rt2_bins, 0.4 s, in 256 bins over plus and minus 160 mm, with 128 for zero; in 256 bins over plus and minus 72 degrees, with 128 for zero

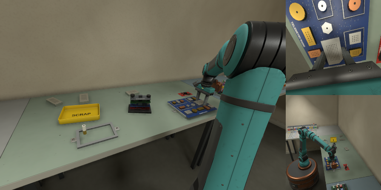R 403 -589 35, 0 0 -100, 98 -21 0, 50. Base. Camera 80 245 436, 67 -60 -44, -64 -77 8

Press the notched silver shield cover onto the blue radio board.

0 128 128 128 128 128 128 104 128 128 128
